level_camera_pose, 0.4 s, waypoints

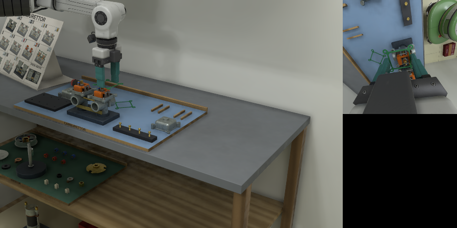R -204 551 1561, 0 100 0, -59 0 -81, 60. Base. Camera 705, 1 39 92, 100 -2 0
R449638640500600500441500419060 B500500500

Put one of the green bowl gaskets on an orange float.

R444642640500600500446500416057
